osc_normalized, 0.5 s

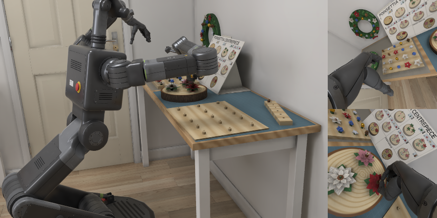R 537 -40 87, 0 0 -100, 95 31 0, 0, tips 17 37 106, 19 53 108, 6 44 74, -10 40 66, -21 39 59. L 477 395 264, 0 0 -100, -100 0 0, 96, tips 15 12 123, 21 -106 124, 4 -106 125, -13 -107 122, -28 -104 102. Base. Camera -470 -1451 501, 48 82 -30, 85 -52 -5

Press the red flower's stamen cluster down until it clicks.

[0.001, 0.003, -0.039, 0.000, 0.000, 0.000, 1.00, 0.004, 0.025, -0.009, 0.007, -0.016, -0.005, 0.000, 0.000, 0.000, 0.000, 0.000, 0.000, 0.000, 0.000, 0.000, 0.000, 0.000, 0.000, 0.000, 0.000, 0.000, -1.00, 0.000, 0.000, 0.000, 0.000, 0.000, 0.000, 0.000, 0.000, 0.000, 0.000, 0.000, 0.000, 0.000, 0.000, 0.000, 0.000, 0.000, 0.000]
